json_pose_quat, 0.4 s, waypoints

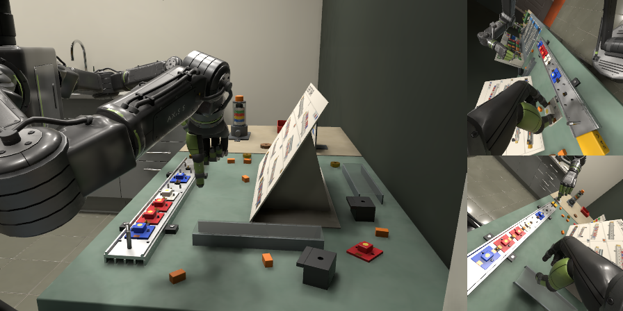R 398 -203 129, 0 -1 -100, 18 98 -1, 15, tips 15 25 124, 15 68 125, 7 43 74, -10 40 66, -21 39 60. L 436 235 116, 36 -10 -93, 26 97 0, 7, tips 16 -31 124, 16 -62 125, 7 -45 62, -10 -43 56, -22 -42 51. Base. Camera 306 -889 368, 22 94 -28, 97 -22 0
{"right": {"position": [0.398, -0.203, 0.129], "rotation": [0.001, -0.089, -0.996, 0.006], "gripper": 0.015, "thumb": [0.015, 0.025, 0.124], "index": [0.015, 0.068, 0.125], "middle": [0.007, 0.043, 0.074], "ring": [-0.010, 0.040, 0.066], "little": [-0.021, 0.039, 0.060]}, "left": {"position": [0.436, 0.235, 0.116], "rotation": [0.186, 0.127, 0.974, -0.025], "gripper": 0.007, "thumb": [0.016, -0.031, 0.124], "index": [0.016, -0.062, 0.125], "middle": [0.007, -0.045, 0.062], "ring": [-0.010, -0.043, 0.056], "little": [-0.022, -0.042, 0.051]}, "base": [0.000, 0.000, 0.000]}

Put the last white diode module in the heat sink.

{"right": {"position": [0.399, -0.202, 0.129], "gripper": 0.016, "thumb": [0.015, 0.026, 0.124], "index": [0.015, 0.069, 0.125], "ring": [-0.010, 0.040, 0.065]}, "left": {"position": [0.423, 0.211, 0.062], "rotation": [0.184, 0.168, 0.968, -0.038], "gripper": 0.000, "thumb": [0.020, -0.063, 0.110], "index": [0.021, -0.031, 0.110], "ring": [-0.010, -0.042, 0.056]}, "base": [-0.001, 0.000, 0.000]}
